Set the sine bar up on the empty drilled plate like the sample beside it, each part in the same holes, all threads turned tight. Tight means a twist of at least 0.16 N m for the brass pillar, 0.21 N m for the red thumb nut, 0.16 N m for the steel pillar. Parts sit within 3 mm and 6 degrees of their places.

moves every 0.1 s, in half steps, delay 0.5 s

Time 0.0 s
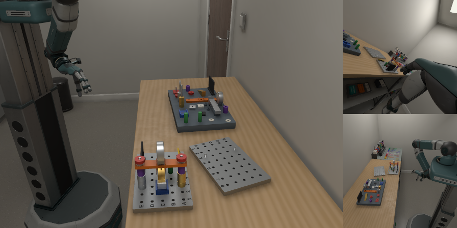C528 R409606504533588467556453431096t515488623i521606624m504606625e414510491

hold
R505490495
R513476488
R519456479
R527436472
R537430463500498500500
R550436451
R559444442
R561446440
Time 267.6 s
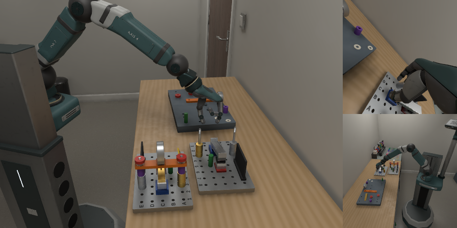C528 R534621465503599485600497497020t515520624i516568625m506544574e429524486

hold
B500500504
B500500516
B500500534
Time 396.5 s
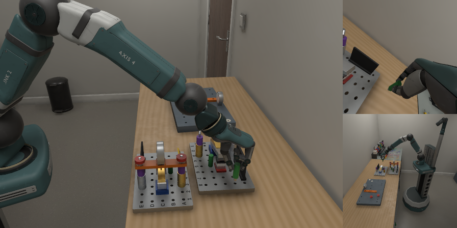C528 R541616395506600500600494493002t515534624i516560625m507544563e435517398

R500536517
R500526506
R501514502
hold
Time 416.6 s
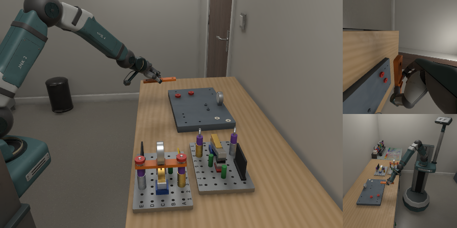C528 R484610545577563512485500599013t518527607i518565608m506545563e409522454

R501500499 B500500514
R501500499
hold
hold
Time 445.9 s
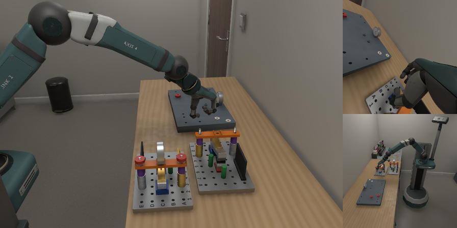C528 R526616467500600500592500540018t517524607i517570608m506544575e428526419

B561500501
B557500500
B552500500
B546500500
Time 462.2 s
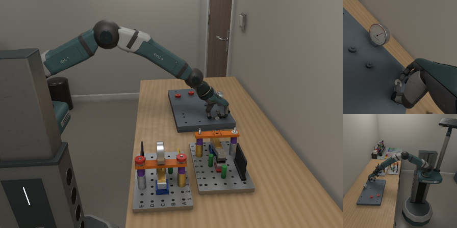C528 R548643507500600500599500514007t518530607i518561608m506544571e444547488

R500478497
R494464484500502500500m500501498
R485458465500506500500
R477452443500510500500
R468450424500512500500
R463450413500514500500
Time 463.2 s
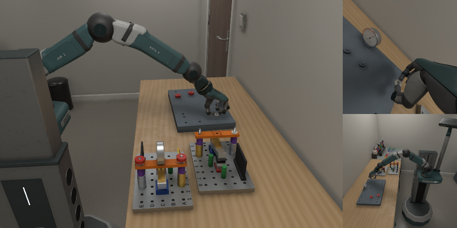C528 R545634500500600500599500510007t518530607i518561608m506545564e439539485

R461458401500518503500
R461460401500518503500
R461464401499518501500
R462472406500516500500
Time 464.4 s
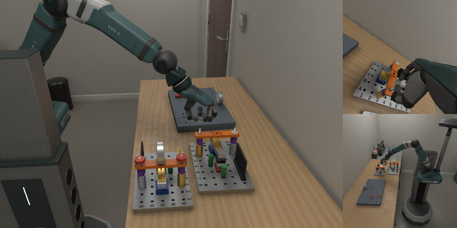C528 R522612445500600500597500477007t518530607i518561608m506545564e418517466

hold
hold
hold
R499502501501502499500
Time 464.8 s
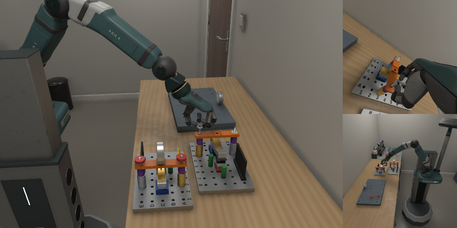C528 R522616444500600500597500476007t518530607i518561608m506545564e419519465

R499502501503504500500
R501502501503504500500
hold
R500502500501502499500
R499502501501504499500
R499504501
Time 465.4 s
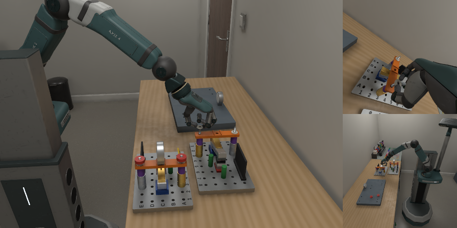C528 R522616444500600500597500476007t518530607i518561608m506545564e419519465

R500506500501502499500
R500508500
R500510500
R500512500
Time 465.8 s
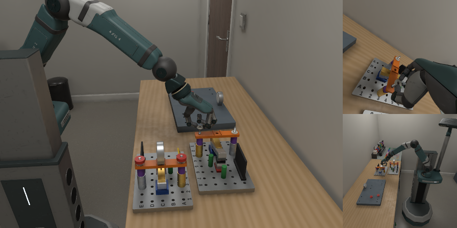C528 R522617444500600502596500474007t518530607i518561608m506545564e419519465

R500512500
R500512500
R500510500
R500510500
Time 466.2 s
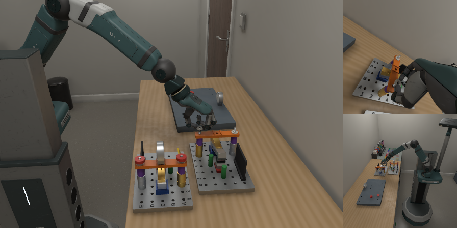C528 R522618444501600503596500472007t518530607i518561608m506545564e420519465

R500512500
R500512500
R499508501
R499504501
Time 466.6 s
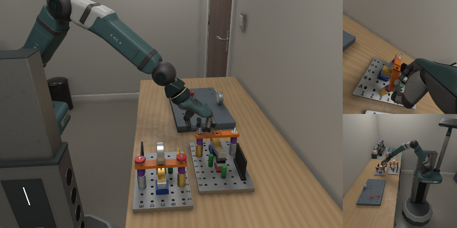C528 R522621444501600503596500472007t518530607i518561608m506545564e421520465

hold
hold
hold
Rt500502498i501496498
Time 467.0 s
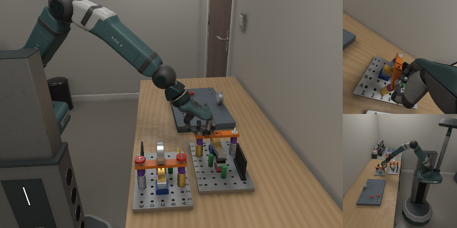C528 R522623444501600503596500472007t518530607i518561608m506545564e422521465

Rt500501500i500498500
Rt500499500i500501500
Rt500496500i500503500
Rt499494500i499506500
Rt499493501i499509500m500499504
Rt499494501i499508500m500499507
Rt500499499i499506499m500499507
Rt500502499m500500506
R499490499i499501500
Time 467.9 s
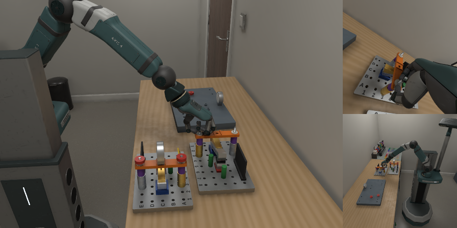C528 R522623444501600503596500472009t518529607i518562608m506545564e422521465

R499480499i500498501
R500476500i500497501
R500476500
R501478499
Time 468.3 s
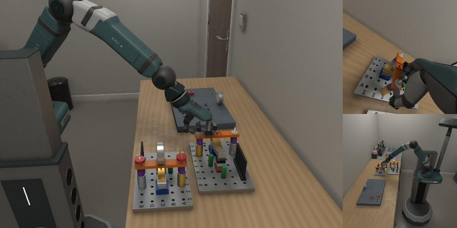C528 R522623444501600503596500472020t517522607i517571607m506544570e422521465

R500480500
R500488500
hold
hold
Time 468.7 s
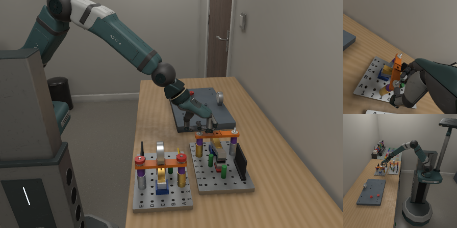C528 R521620444501600503596500472017t517525607i517571608m506544574e420520465

hold
Rt500498504i499503506
Rt501489513i498514514
Rt502475517i498528516
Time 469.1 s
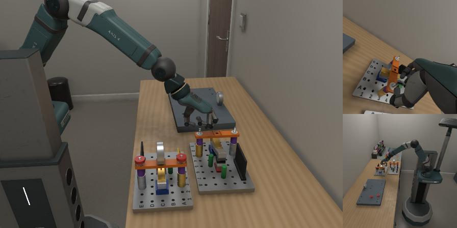C528 R521616444501600503596500472017t517525607i517569608m506544574e419518465

Rt501469512i500530508
Rt498476504
Rt497488499i501507498
Rt497495498
hold
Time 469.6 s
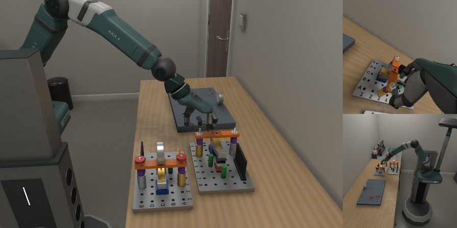C528 R522616444501600503596500472029t518518616i515580620m506544574e419518465

Ri500501500
Rt500499500
hold
hold
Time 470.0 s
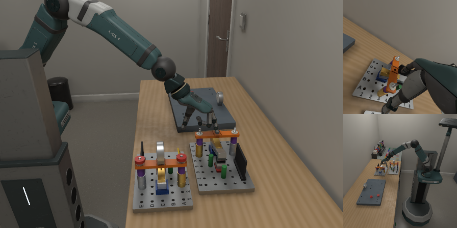C528 R522616444501600503596500472069t516490624i515605624m506544574e419518465

R498494513500498500500t500517502i500490502
R497490530500494500500t500512502i500488502
R494490553500490500500t500513500i500487501
R490494573500486500500t500509500i500489500
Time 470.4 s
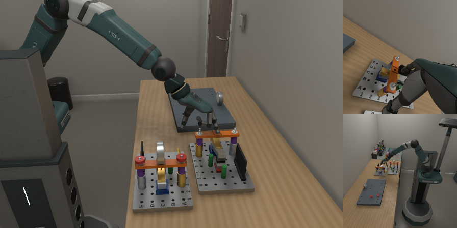C528 R522616444501600503596500472072t515487623i515606624m506544574e419518465

R489498590500482500500t500509500i500490500
R488500604500480500500t500512500i500489500
R486504611500478500500t500510500i500489500
R488504613500478500500t500509500i500490500
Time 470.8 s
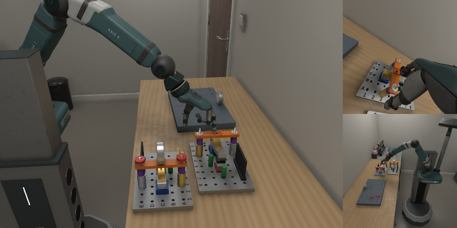C528 R521615448501600503597500474054t515500625i515595626m506544574e418518466

R488504613500478500500t500502500i500495500
R486504614500478500500t500502500i500497500
R486504614500478500500t500503500
R486504614500478497500t500503499i500495499
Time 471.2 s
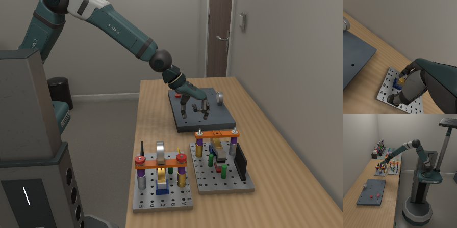C528 R519615467501600502599499487035t515512625i515581626m506544574e415515472

R486504614500478497500i500499500
R486504614500478500500t500501500i500501500
R485504615500478500500
R486506614500478500500
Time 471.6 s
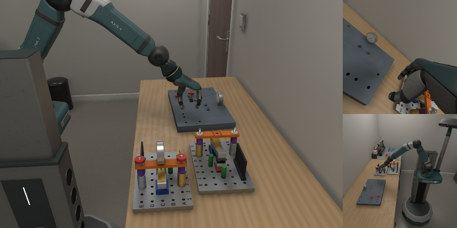C528 R516616490501600502600499504026t515518625i515574626m506544574e414514479

R486504614501478499500
R486504614500478497500
R483506614500478497500
R485508612501480499500
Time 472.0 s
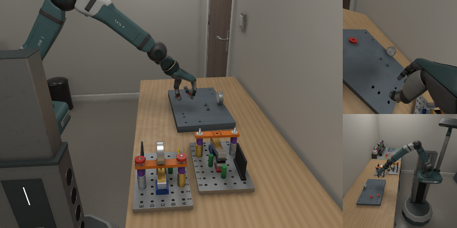C528 R513617513501600501598498520023t515520624i515573626m506544574e414514487

R483514611500480500500
R485524607500482500500
R488538589501486499500
R490548565501490499500
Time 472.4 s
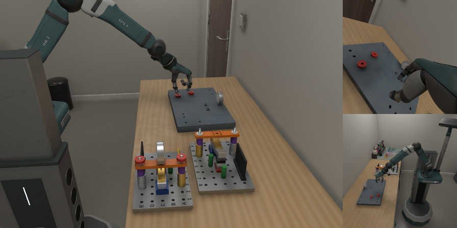C528 R510618536502600501593497536023t515520625i515573626m506544574e415516494

R494548535501494499500
R496542517
R498528504
R499516501500500500500
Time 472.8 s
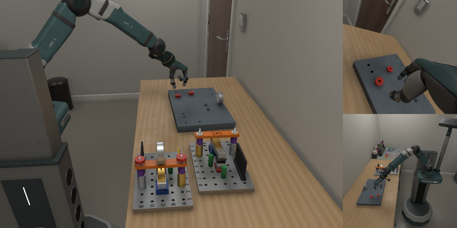C528 R508622558502600501588497548023t515520625i515573626m506544574e417521503

hold
R500502500
hold
hold
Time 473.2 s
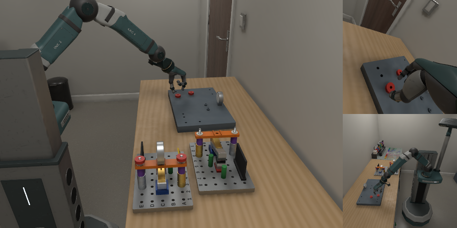C528 R507631565503600502586497551023t515520625i515573626m506544574e421527509

hold
R497510500
R497522500
R499526501
R499522501
R500512500
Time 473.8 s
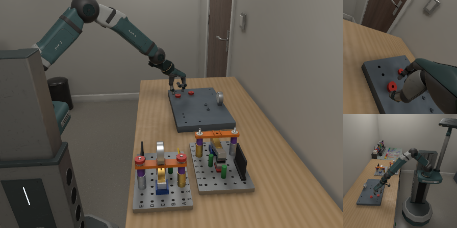C528 R507633565503600502586497551023t515520625i515573626m506544574e422528510

hold
hold
hold
Rt500506500i500495500
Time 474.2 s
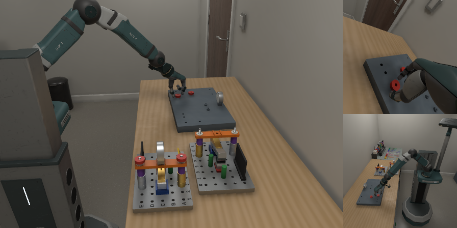C528 R506637565503600502586497551023t515520625i515573626m506544574e423529510

hold
Rt500506500i500495500
Rt500505500i500494500
Rt500501500i500499500
Rt500505499i500495499
Rt500509497i501491497m500500497
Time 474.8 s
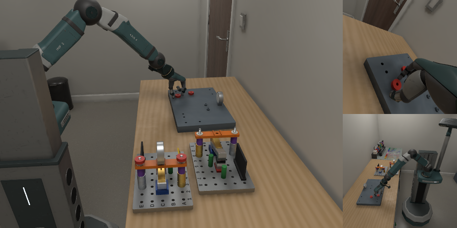C528 R506638565503600502586497551021t515522625i515572626m506544574e424530511

Rt501512497i502488497
R500494500m500500497
R500484500t500512497i501488497m500500497
R504472489t500508498i500492498m500500497
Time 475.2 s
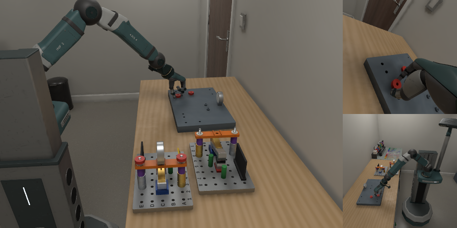C528 R506638565503600502586497551015t515526625i515568626m506544574e424530511

R510466472500504500500t500505499i500495499m500500497
R519464449500510500500m500500497
R527466428500514500500
R534466411500516500500
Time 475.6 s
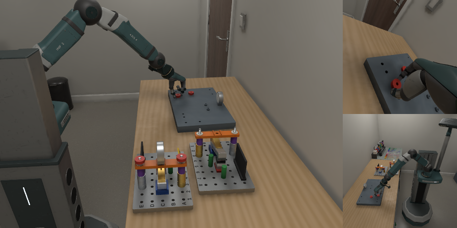C528 R506637565503600502586497551013t515527624i516567625m507544571e424530511

R537470403500518500500
R537474397500520500500
R539476396500520500500
R540476395500520500500t501506499i501494499
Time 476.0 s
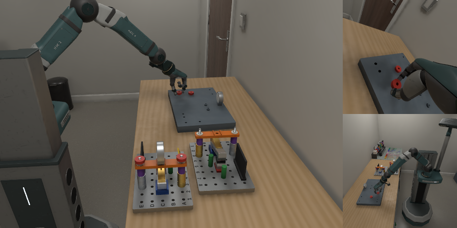C528 R508631559503600502587497548014t515527624i515567625m507544567e422526507

R542476396500520500500
R540476395499518501500
R539476393499518501500t500506499
R539476396499518499500
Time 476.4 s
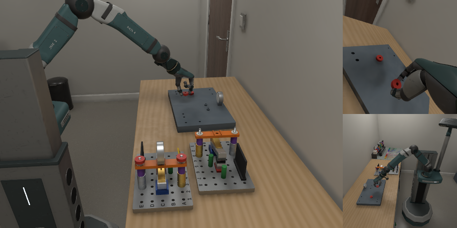C528 R516625540503600502593496537014t515527624i515567625m507544566e421522499

R539476396499518499500
R539476396500518500500t500507498i501493498
R538476395500518500500i500494498
R538476395500518500500t500508498i500493498m500501499
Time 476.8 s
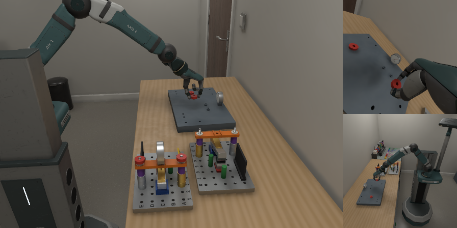C528 R524620519503600501597497523014t516527625i515567626m507544566e422521491

R538476395500518500500t500506499i500494499
R539476396500518500500i501494499
R539476396499516499500
R536478396499516499500
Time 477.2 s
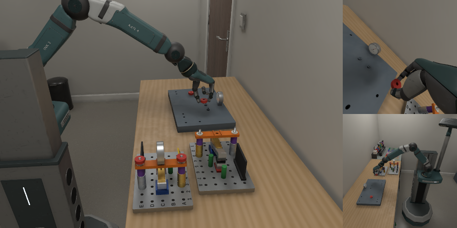C528 R532615497503600500600497509013t515527625i515567625m507544566e424522483

R538480395499516499500
R536488402500514500500m500499501
R531498411500512500500
R522512435499508499500
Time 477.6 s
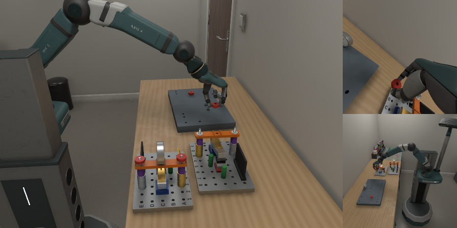C528 R540609476503600500600497496014t515527624i515568625m507545565e428525476

R512526462499504499500
R505530485
R502520496
R499510499
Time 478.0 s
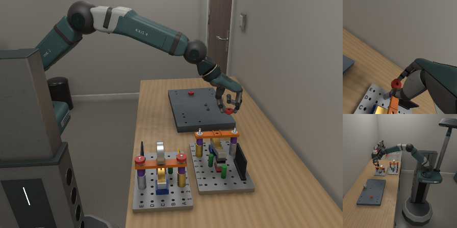C528 R548606455503600500599497485014t515527624i515568625m507545565e433531468

hold
hold
hold
hold
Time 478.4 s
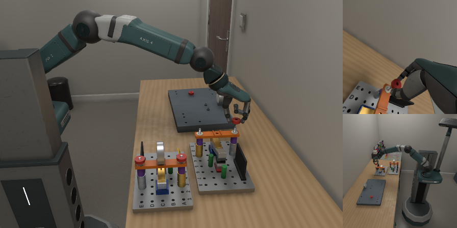C528 R552610446503600499598497481013t515527624i515568625m507544566e437536464

hold
R499502501
R499504501503502500500
hold
R500504500501502501500
R500506500
R500508500
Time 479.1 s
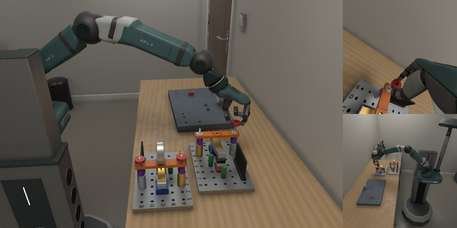C528 R552611446503600499598497481013t515527624i515568625m507544566e437537464

R499510501
R499510501
R500510500
R500510500
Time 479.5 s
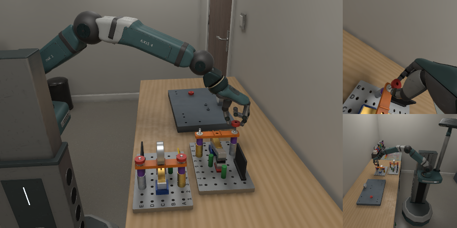C528 R551612446503600500598497480013t515527624i515568625m507544566e437537464

R500510500
R500510500
R500510500
hold
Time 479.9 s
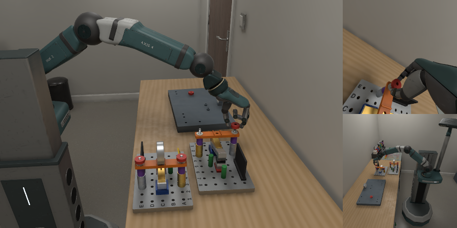C528 R551614446503600500598498479013t515527624i515568625m507544566e438537464

hold
R500502500501502501500t500504499i501495499
Rt500501500i500498500
R500502500500500500500t500499500i500501500
